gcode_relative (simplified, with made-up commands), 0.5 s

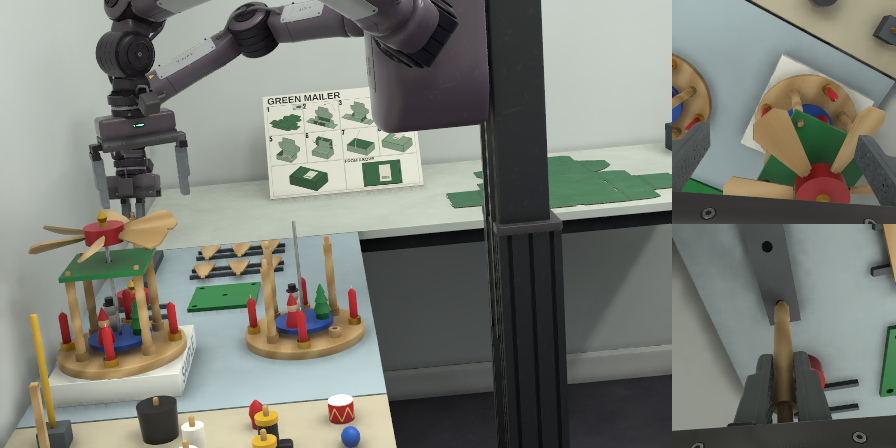R 640 -282 116, 4 26 -97, -99 12 -1, 14. L 505 270 321, 0 0 -100, 93 36 0, 110. Base. Camera 234 1754 649, -1 -96 -26, -100 3 -9

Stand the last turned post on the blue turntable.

T1 G91 G1 X-61.3 Y54.6 Z47.0 A-1.8 B-0.2 C3.9 S0.0
T2 G91 G1 X-0.3 Y-0.2 Z0.2
